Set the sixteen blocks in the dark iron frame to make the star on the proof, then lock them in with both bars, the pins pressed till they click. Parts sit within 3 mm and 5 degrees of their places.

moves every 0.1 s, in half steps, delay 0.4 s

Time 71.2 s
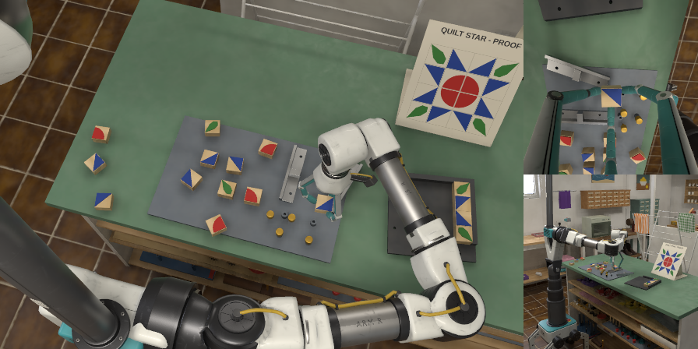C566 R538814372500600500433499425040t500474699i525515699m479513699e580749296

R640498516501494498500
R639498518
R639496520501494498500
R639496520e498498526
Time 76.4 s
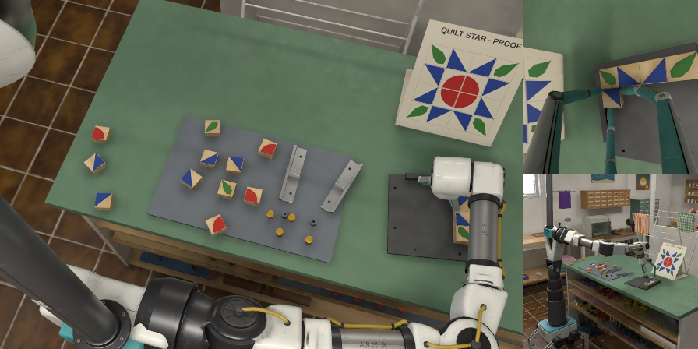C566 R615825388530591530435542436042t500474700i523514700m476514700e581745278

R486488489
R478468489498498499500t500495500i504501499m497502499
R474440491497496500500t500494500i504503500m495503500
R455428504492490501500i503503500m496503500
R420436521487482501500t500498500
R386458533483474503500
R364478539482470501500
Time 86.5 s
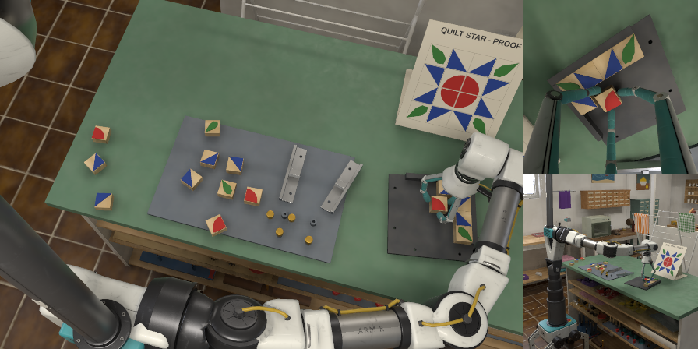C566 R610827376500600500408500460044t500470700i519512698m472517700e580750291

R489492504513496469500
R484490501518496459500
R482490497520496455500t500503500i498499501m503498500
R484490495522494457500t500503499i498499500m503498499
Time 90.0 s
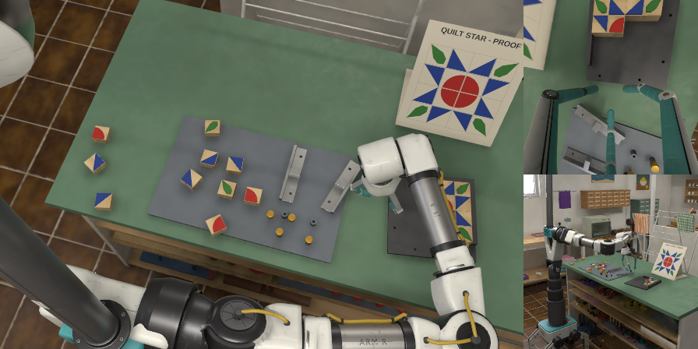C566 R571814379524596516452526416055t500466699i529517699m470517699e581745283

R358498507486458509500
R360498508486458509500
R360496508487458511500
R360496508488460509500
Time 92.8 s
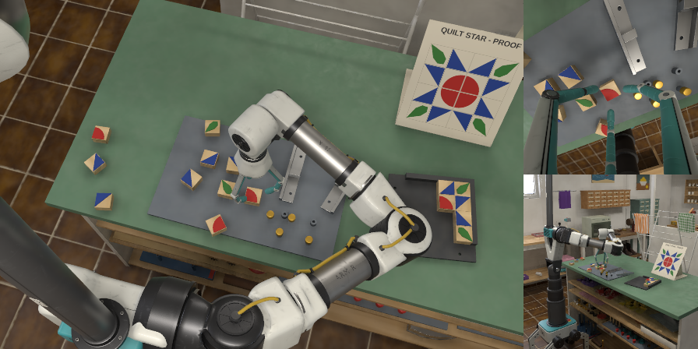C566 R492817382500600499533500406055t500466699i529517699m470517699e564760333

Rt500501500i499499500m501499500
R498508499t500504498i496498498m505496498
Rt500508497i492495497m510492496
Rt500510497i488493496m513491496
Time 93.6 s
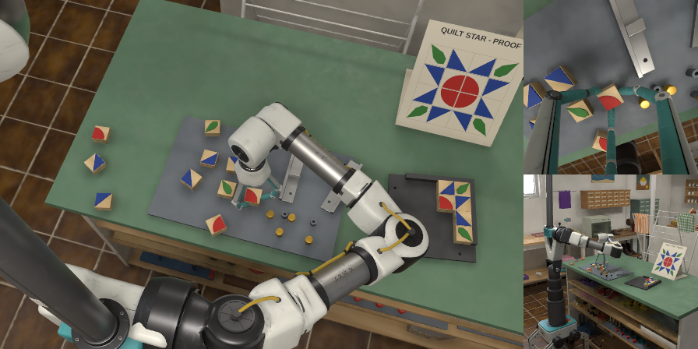C566 R492828382500600500533500406040t500473698i520512698m476515699e563764331

R510442497502506501500t500506499i495498499m508492498
R531422495500516500500t500506499m507492498
R564424490500530500500i496498499
R599444484500540500500t500506499m507493498
R624468480500546500500t500505499i497498499
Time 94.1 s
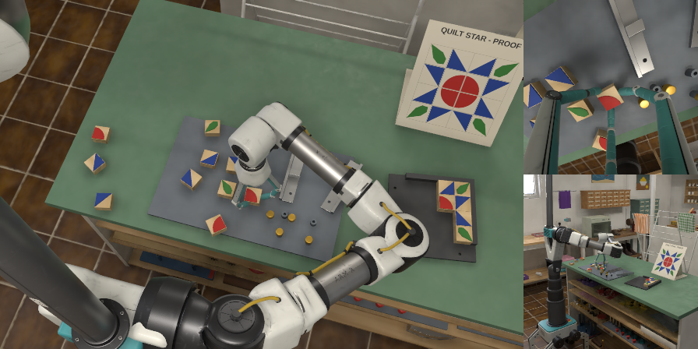C566 R492826382500600500533500406040t500473698i520512698m476515699e563764331

R638486478500548500500
R643494478500550500500
R644498477498550499500
R644498477500550497500
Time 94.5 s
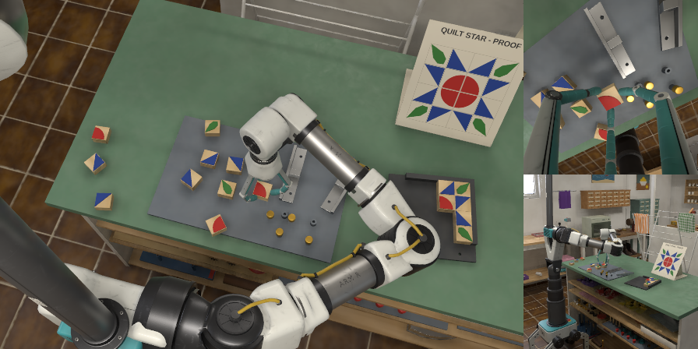C566 R500815381500600500521500402040t500472699i520512698m476514699e568758326

R644496477500550497500
R643496478501550498500m506493498
R643496478501550498500
R644498477501548498500
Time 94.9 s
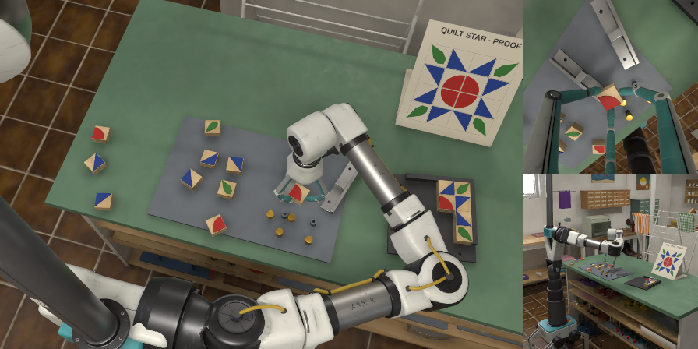C566 R523814378499600500493500400040t500472699i520512698m476514699e577753307

R644498477501548498500
R645496478501550498500
R643496478501550498500
R643498478501550498500
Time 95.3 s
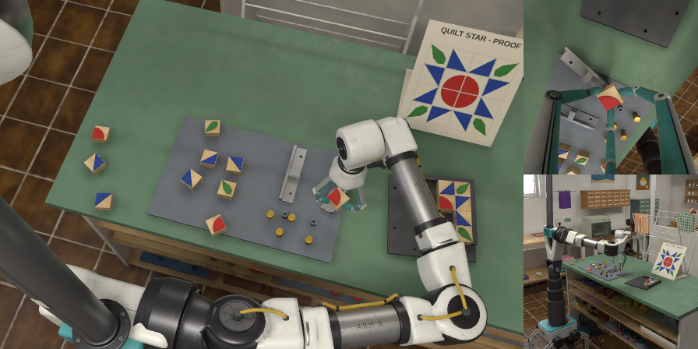C566 R547814375500600500466500406040t500472699i520512698m475514699e580749292

R644498477501550498500
R641496477501550498500
R637496479501550498500
R619502481498548499500i498499499m507492497e501494506
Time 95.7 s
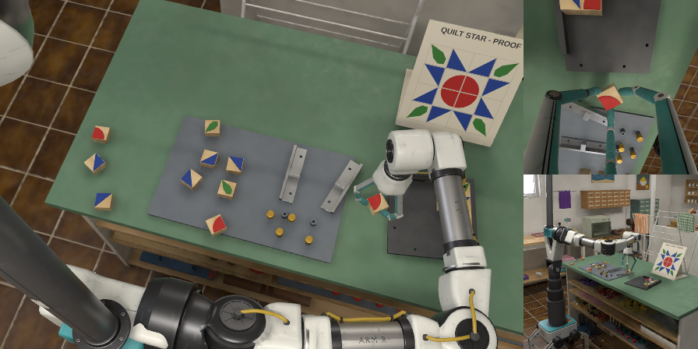C566 R571814371500600500441500419040t500472699i520512698m475514699e581745282

R596510484498546499500e500498510
R566514489500536497500
R536516492
R514512495
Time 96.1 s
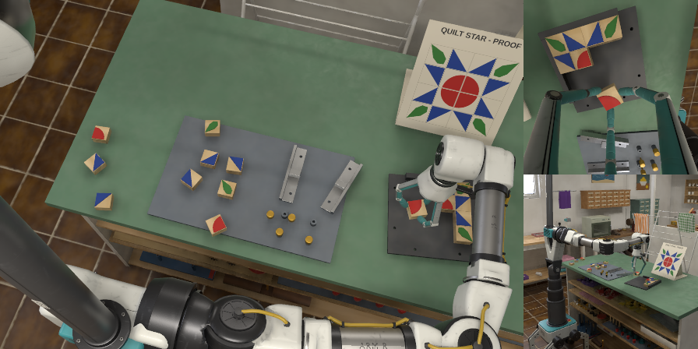C566 R594814368499600501421500439040t500472699i520512698m475514699e581743279

hold
hold
hold
R496496499500500500500
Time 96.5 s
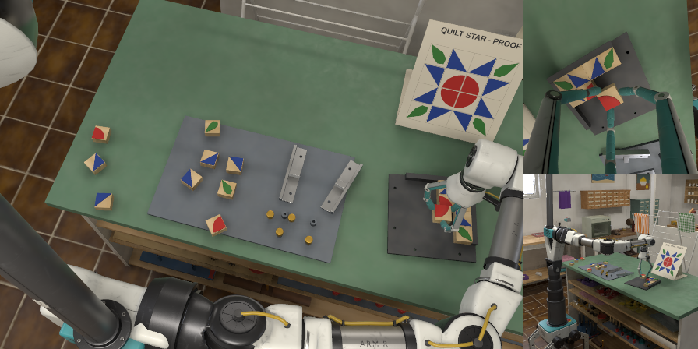C566 R608816366500600500410500457040t500472699i520512698m475514699e581743280

hold
R497500500t500508498i496497499m509491497
R497514500t500510498i493495498m511490496
R497532500499498502500m512489496
R497544500
R497546500
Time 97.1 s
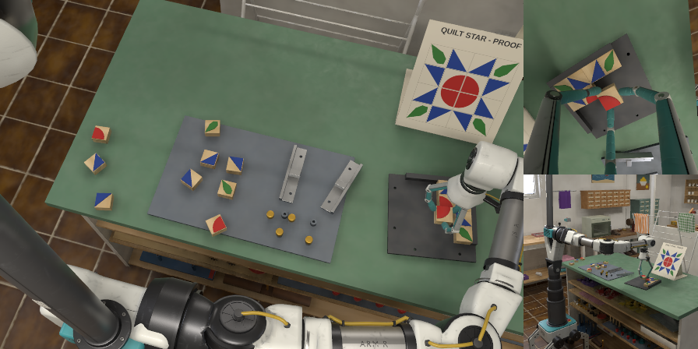C566 R608818366500600500409501458040t500472699i520512698m475514699e581743280

R498536499
R497524498t500508499i495497499m509492498
Rt500503499i498499499m503497499
Rt500499500i501500500m499500500
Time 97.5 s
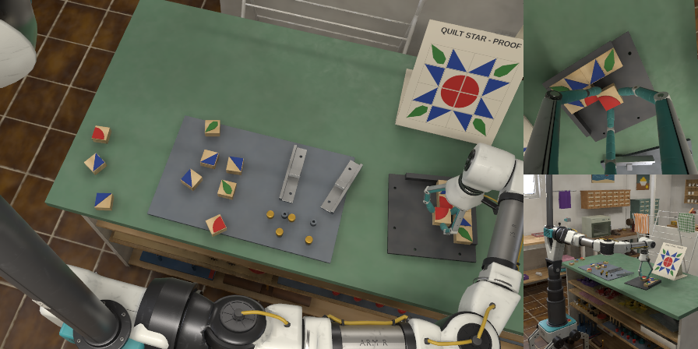C566 R608822367500600500409500457039t500472699i520511698m476514699e581744281

Ri501500500m499500500
Rt500498500i502501500m499501500
hold
R497498500502500497500m499500500
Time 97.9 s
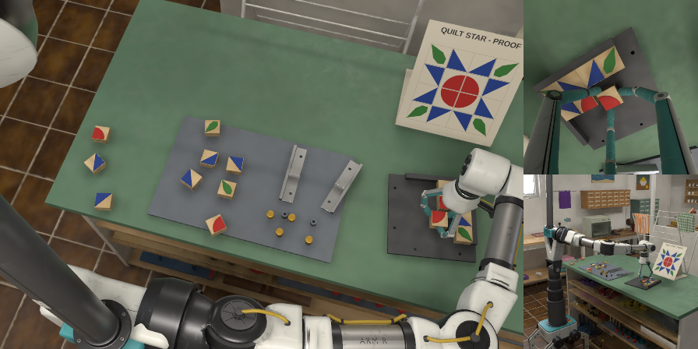C566 R608827366499600500410499457040t500472699i520511698m475514699e581745281

R496494499506502485500
R491490498514502471500i503502500
R486486495518502459500i503502501
R485488494520500455500t500501501i500500502m502500501
R484490495522494457500t500503501m504499501
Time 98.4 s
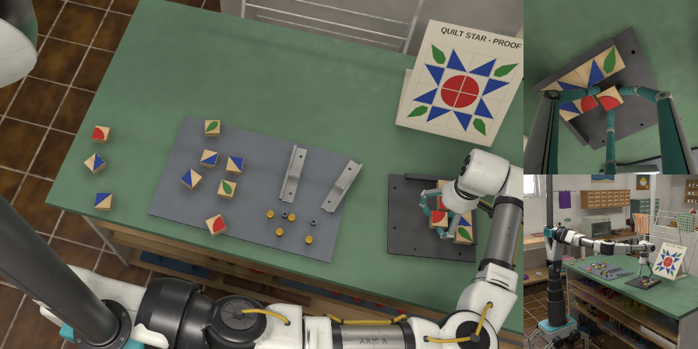C566 R608827367500600500410500457045t500469699i522512698m473515699e581745281

R488492496521488461500t500504500m504498500
R498494499516476472500i495498499m504497499
R512496501510470483500t500508498i490495497m509494497
R520498503504474491500t500501500i500500499m501500500
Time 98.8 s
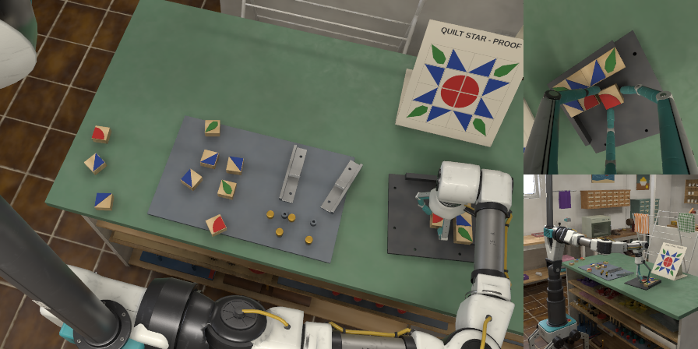C566 R608826367522597510412524459046t500470699i524514700m474515699e581741273

R522500504i503502501m498501501
R518498503i503502501m496502502
R510498503i502501501m498501501
hold
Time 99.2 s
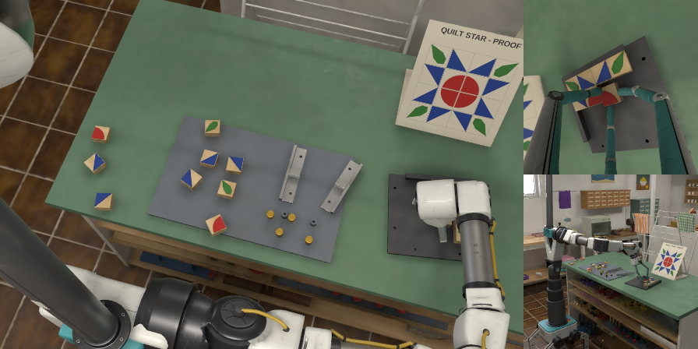C566 R610825368534591521422541452032t500477698i519511699m481511698e580737266

Ri500499500
Rm501499499
Ri499498499
Ri498498499m501498499
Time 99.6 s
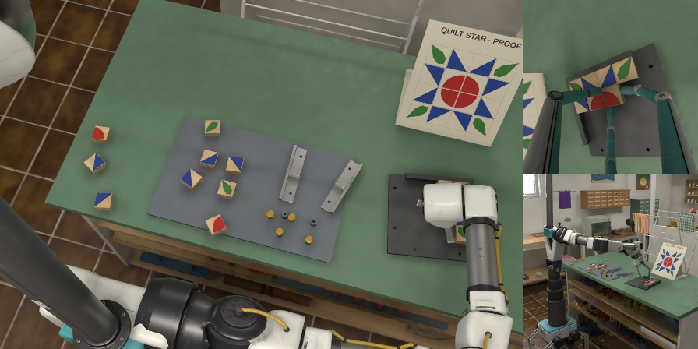C566 R613825368534591523425542449041t500474699i524514700m477514700e580737265

hold
R494494495t500496501i501500500m498500500
R486488489m497500500
R478470486t500494500i505501500m495502500
R474442491499498502500t500495500i505503500m495503500
R456430505498496503500m497502500
R426436520494494505500m499501500
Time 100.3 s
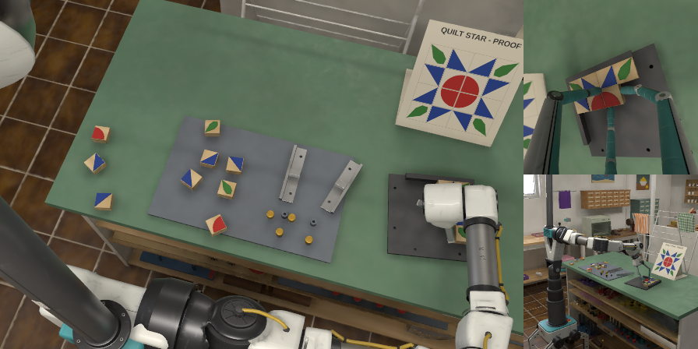C566 R613825368534591524425542449044t500472700i524514700m476514699e580737265

R389458533492494507500
R369476540491492508500
R362488542490492510500
R360492541488492509500
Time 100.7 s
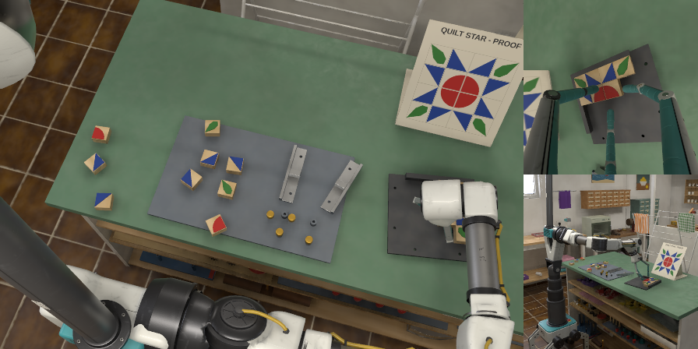C566 R609819367534591524425541448054t500467700i529517700m471516699e579735262

R360494541488492509500
R358496542488492509500
R359496543490492510500e498536593
R360496541490492510500
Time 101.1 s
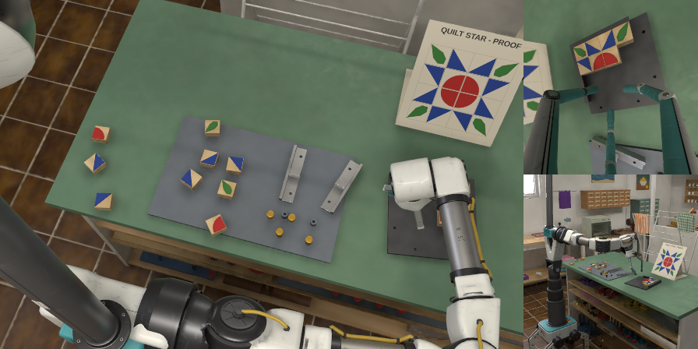C566 R590814373529593521426536443055t500466700i530517700m471517699e581738269

R360496541491490508500
R359496540491490508500
R358496542491490508500
R359496543492492511500
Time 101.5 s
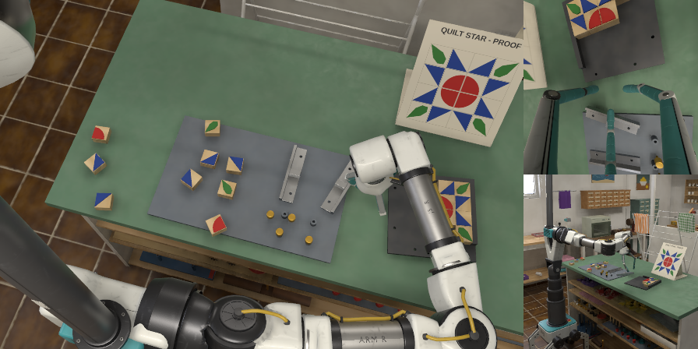C566 R565814380523596516427528438055t500466700i530517700m471517699e581746284

R359496543492492511500
R360496541492492511500
R360496541491490508500e451522610
R359496540493490510500e446514607
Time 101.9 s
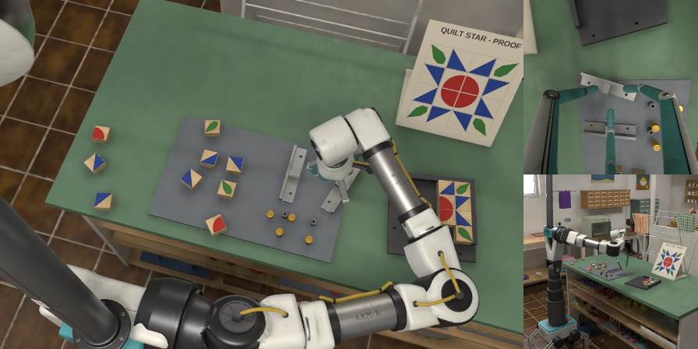C566 R545813386518598513429522433055t500466700i530517700m471517699e578751302

R359496540493490510500e442498606
R359496540492492511500e437498603
R363496541492492511500e435488599
R366496540492492511500e432486592
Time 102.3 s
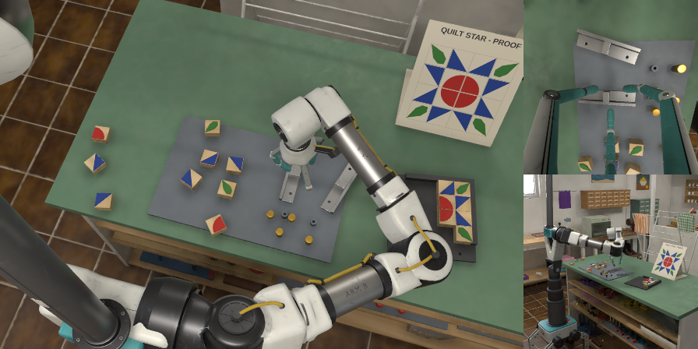C566 R519813393511599508432514428055t500466700i530517700m471517699e571757321

R381500537494492511500e440488575
R403506528496492509500
R431512519496492509500
R460512510
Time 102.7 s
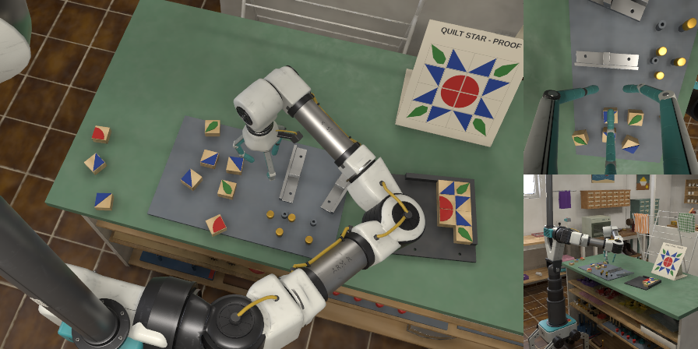C566 R496813400505600503435506425055t500466700i530517700m471517699e560757339

R482510504
hold
hold
hold
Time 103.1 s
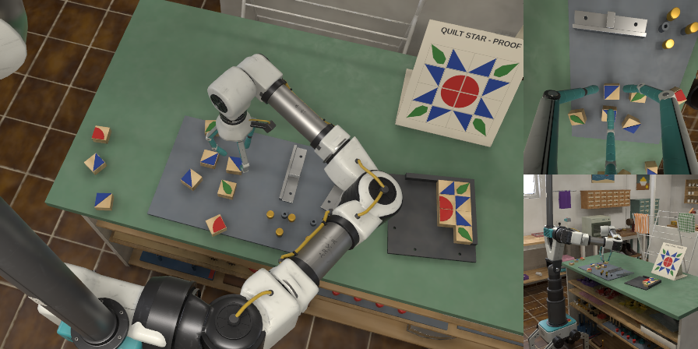C566 R481814404500600500438500422055t500466700i530517700m471517699e551756350

hold
R498518496501502498500
R498540493
R498558493
R498558493t500504500i497498500m502499500
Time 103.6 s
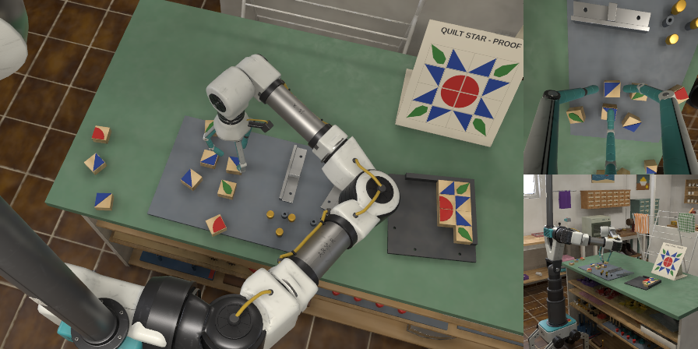C566 R479816404499600500438499421055t500466700i530517700m471517699e550757351

R498546496t500509500i492496500m507496500
R498534496t500503500i498499500m501499500
R498518499t500506498i493496498m507496498
Rt500509497i490493497m510495497
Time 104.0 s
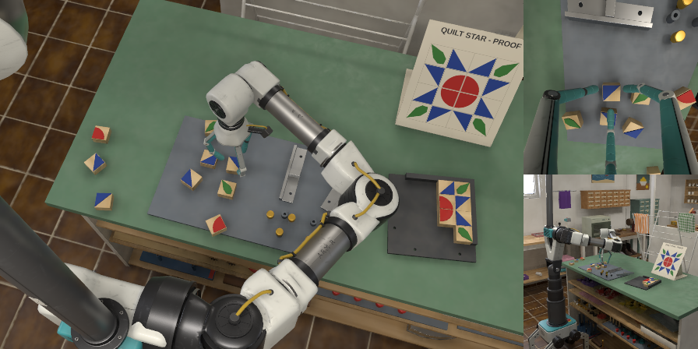C566 R479821404500600500438500422055t500466700i530517700m471517699e550759350

Rt500510497i489492497m511494497
Rt500510498i488490497m510494498
Rt500510498i486489496m511493497
hold
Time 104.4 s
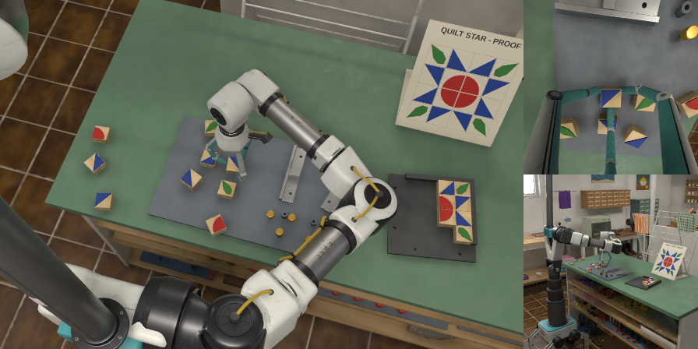C566 R480828404500600500438500422043t500473699i524515699m477513698e550762349

R498488499t500509498i489490497m509495498
R498468499t500508498i490491497m508496498
R509444494i491491497m507496498
R527422487t500507498i491492497m506496498
R559424474t500507499i492492498
R590444462498498499500m506497499
R616466451t500507499m505497499
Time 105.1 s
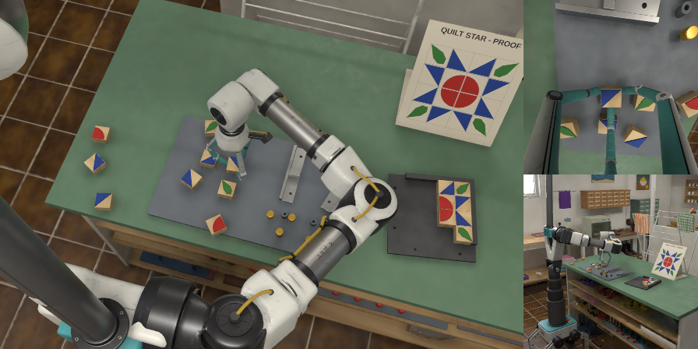C566 R480826404500600500438500422041t500473699i524515699m479513698e550762349

R628484448
R632492446500498500500
R632496446
R632498446
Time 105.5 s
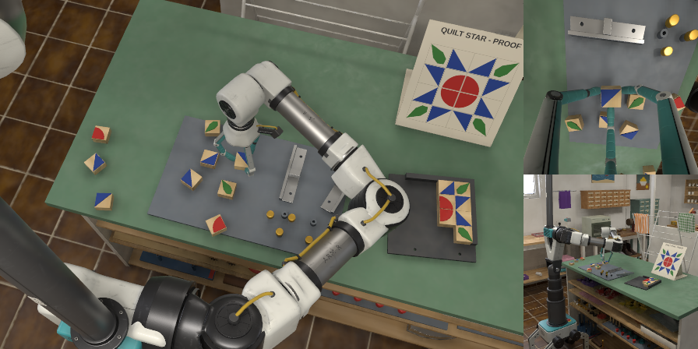C566 R487815401500600501438500422041t500473699i525514699m479512698e556756345

R632496446498498499500i492492498
R632496446
R632496446
R632496446
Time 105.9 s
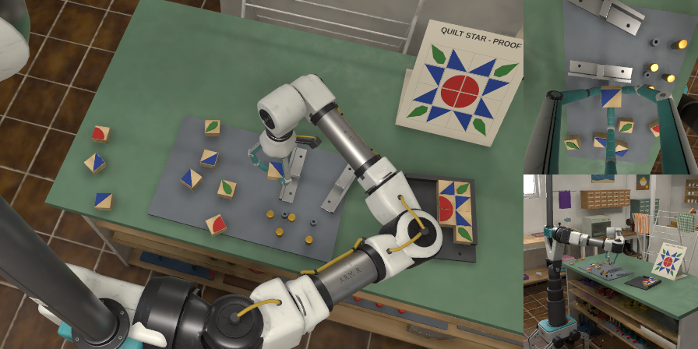C566 R509814393500600501439500421041t500473699i525514699m479513699e568754327

R632496446500498497500
R634496447
R632498446
R633496444
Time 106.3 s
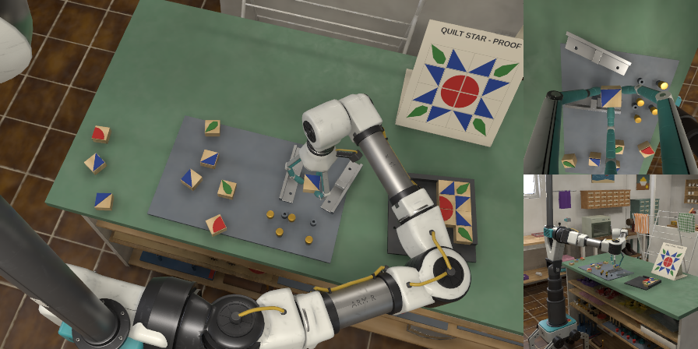C566 R528814385500600500439500420041t500473699i525514700m479513699e577750309

R632496446
R632496446501498498500
R632496446
R635496445t500506499i492492497m504497499
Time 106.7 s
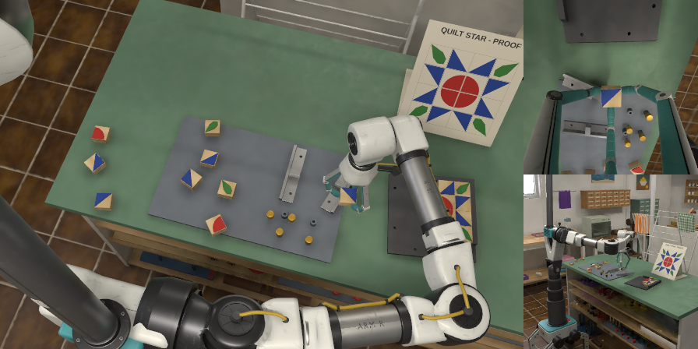C566 R553814376500600500440500420041t500473699i525514700m479513699e580746292

R633496444
R632496446
R625496448501498498500
R610500455
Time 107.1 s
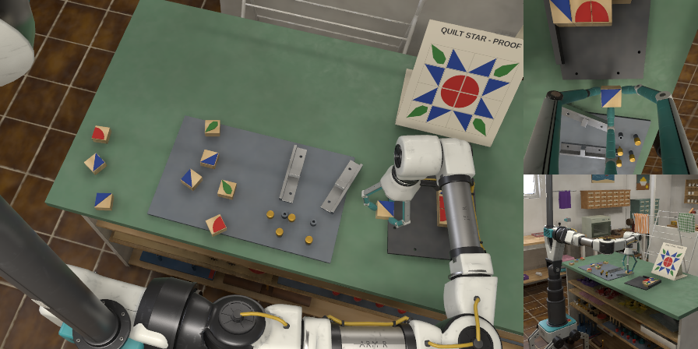C566 R575814367500600500441500419041t500473699i525514700m479513699e581742278

R590510462
R562514473
R533516485
R513510492498500499500
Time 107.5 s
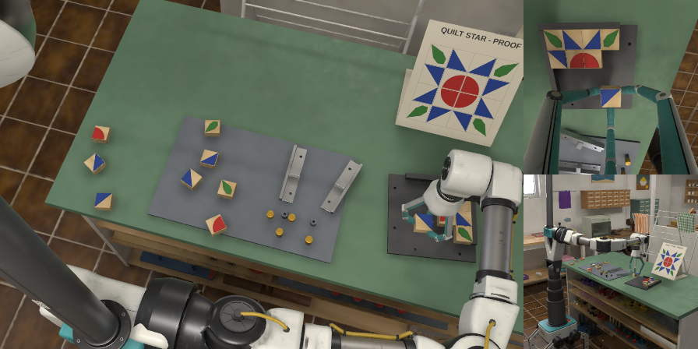C566 R597814359500600500441500419041t500472700i525514699m478512699e581739271

hold
R496500499
R496498499
Ri493492498m503497499
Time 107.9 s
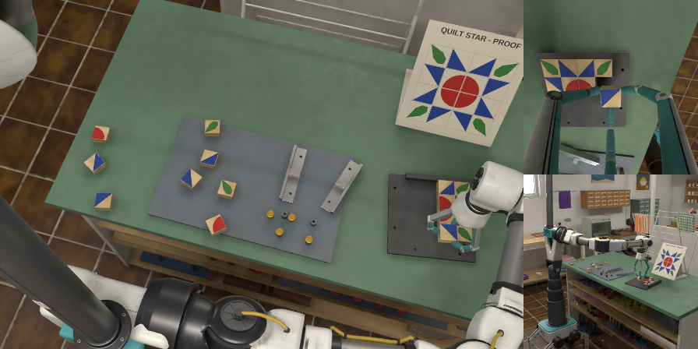C566 R609816354500600501442501419041t500472700i525514699m478512699e580738269

hold
R498500499t500510498i491491497m505496498
R498516499t500512497i488489496m509494497
R497536498502500501500
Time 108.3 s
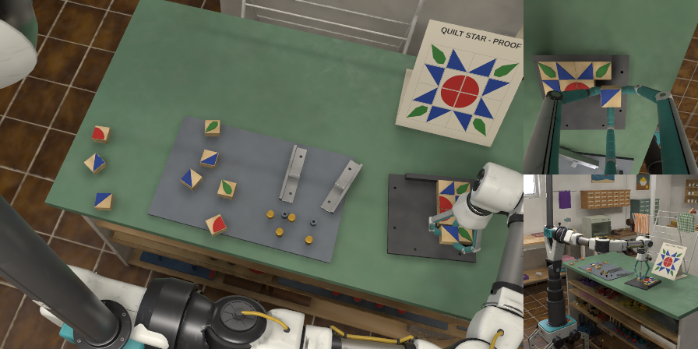C566 R610817354500600500442500419041t500472700i525514699m478512699e580738269

R497548498i487488496
R497548498
R497536498
R497524500t500508498i490491497m506496498
Rt500503499i497497499m502499499
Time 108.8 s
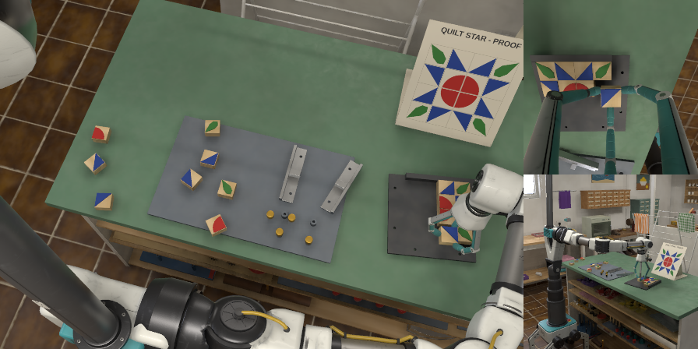C566 R610819354500600500442500419040t500473699i525514699m479511698e580739269

Rt500499500i501500500m499500500
R497498498t500499500i501501500m499501500
Rt500498500i502501500m498501500
Rt500498500m498501500
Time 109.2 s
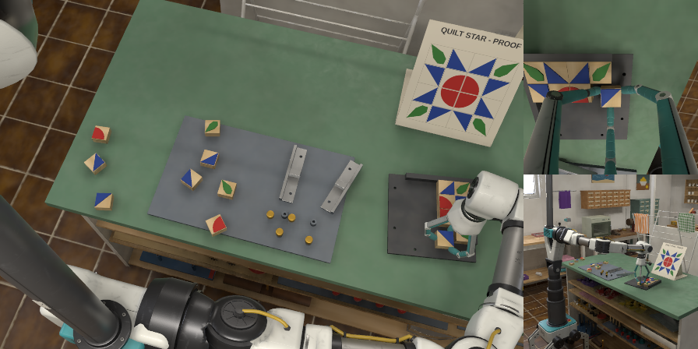C566 R610826354500600500442500419040t500473699i525513699m479511698e581740270

R497498498501500498500
R498494496513500489500m498501500
R496492492526498482500m498502501
R493488490536498474500m498502501e484454411
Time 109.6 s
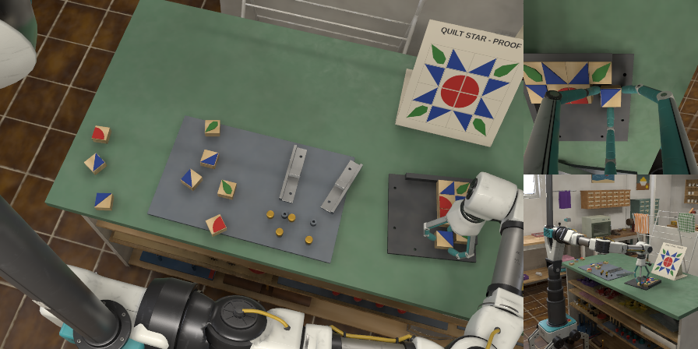C566 R610827354500600500442500419045t500470699i527515699m477513698e581740270

R489488487541500471500t500503500i497499500m501500501
R488490489540504470500t500505500i496498500m503498500
R490494490537512473500i496498500
R493494502527522480500t500503499i495497499m505497499
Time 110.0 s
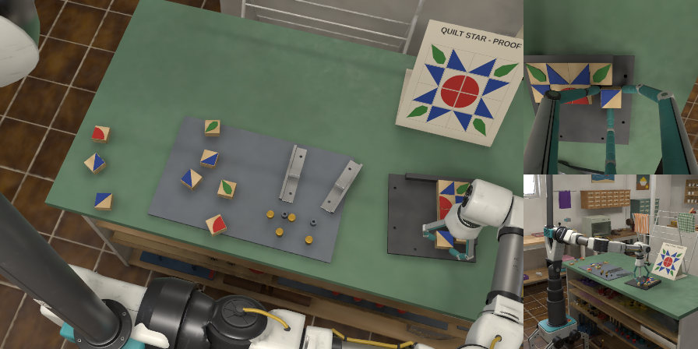C566 R610827354506599508442510419048t500469699i527515699m474514699e580737265

R499496514517530487500t500501500i499499500m501500500
R504498525509526494500t500503499i496498499m504498499
R507500525t500499501i501501501m499501501
R505498516
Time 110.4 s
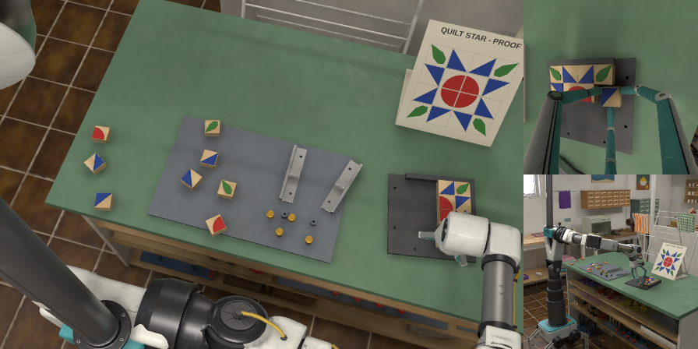C566 R610826354521594527444534424041t500473699i524514699m476513699e576730251

hold
hold
R499496502
Ri499498500
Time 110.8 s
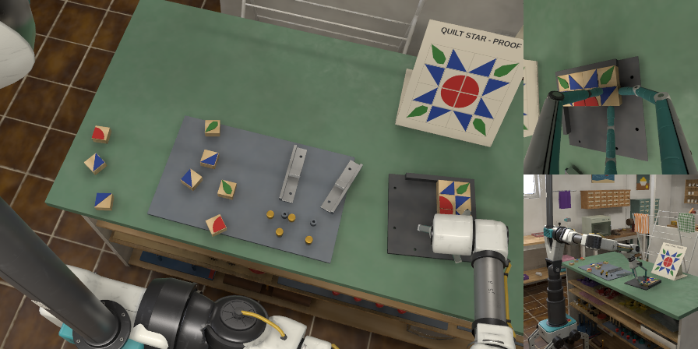C566 R612826357530591530436542436038t500475699i522513699m478513699e576730251

Ri499498499m501498499
hold
Ri498497499
R494494495t500497500i501499499m498500500
R486488489i502499499m497500500
R479470487500498500500t500495500i504500500m495502500
R474442491497496500500t500495500i505503500m495503500
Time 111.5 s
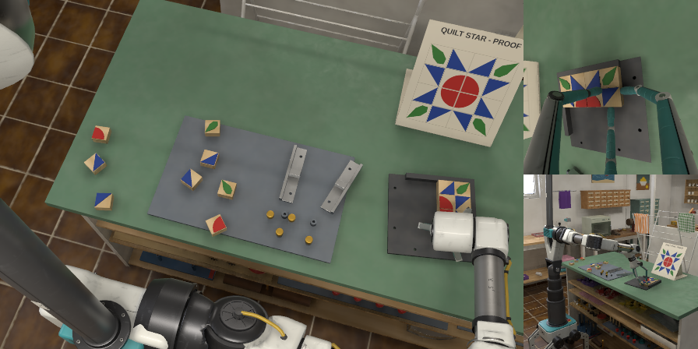C566 R612825358530591530436542436041t500474700i524515700m477514699e577730252

R453430503494490501500
R421438516490484500500i502502500
R385458527486478499500
R363476534484474498500
